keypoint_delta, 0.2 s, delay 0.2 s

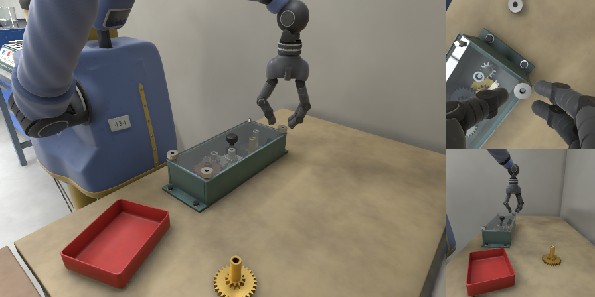R 168 341 798, 0 100 -1, 99 0 -15, 32, tips 0 -28 177, 15 27 178, -15 26 178. Base. Camera 1283, 0 48 88, 100 0 0

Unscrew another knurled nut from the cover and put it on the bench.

R500510500506501506495501496t500500500i500500500m500500500 B500500500
